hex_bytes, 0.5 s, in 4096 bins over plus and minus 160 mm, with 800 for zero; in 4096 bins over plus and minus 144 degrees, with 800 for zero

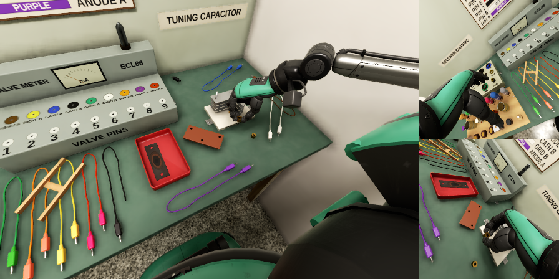R 114 362 340, 0 100 0, -90 0 43, 8, tips 15 36 124, 24 59 126, 7 59 125, -10 41 60, -21 40 55. L -454 190 -25, 0 100 0, 46 0 -89, 96, tips 15 12 123, 21 -106 124, 4 -106 125, -13 -107 122, -28 -104 102. Base. Head -28 47. Camera 1261, 6 81 58, 100 -7 0

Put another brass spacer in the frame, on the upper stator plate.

568C066F880180188EFFF80181C7F77F47F57F97F57E97FC7F480E7E68008037EE800800800800800800000800800800800800800800800800800800800800800800800800800800800
